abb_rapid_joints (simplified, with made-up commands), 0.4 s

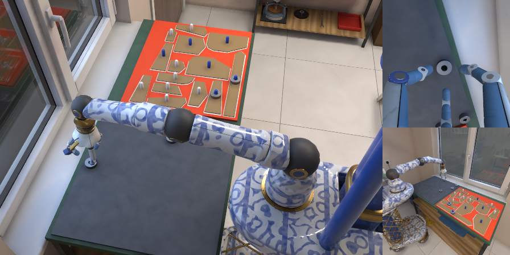R joints -2 75 -26 35 30 66 36, 744 -60 77, 14 2 -99, 63 -77 7, 60, tips 0 -38 146, 33 19 147, -33 19 146. Torso joints 520. Base. Camera 238 661 1233, 12 -61 -78, -98 -19 0
MoveAbsJ [-1.6,74.7,-26.4,34.7,30.2,66.5,35.8], v10, fine, tool0;
g_MoveTo 60.1;
Set_thumb [0.0,-38.1,146.2];
Set_index [33.2,19.1,146.5];
Set_middle [-32.8,18.7,146.1];
Set_torso [520.4];
Set_base [0.0,0.0,0.0];

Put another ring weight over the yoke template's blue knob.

MoveAbsJ [-1.2,76.4,-25.8,34.2,30.5,65.0,35.7], v50, fine, tool0;
Set_thumb [0.0,-37.5,146.2];
Set_index [33.0,18.6,146.4];
Set_middle [-33.8,18.8,146.0];
